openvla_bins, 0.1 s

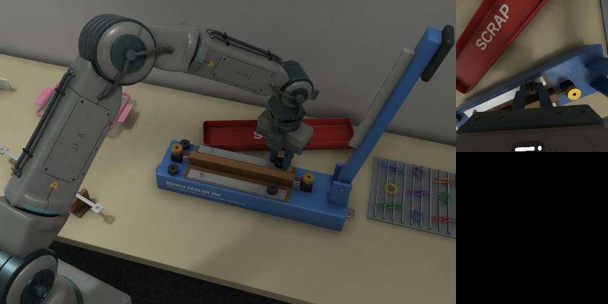R 117 18 1145, -1 66 75, 80 45 -39, 23. Base. Camera 951, 2 -66 -75

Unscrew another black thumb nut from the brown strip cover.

128 128 128 127 102 97 0 128 128 128
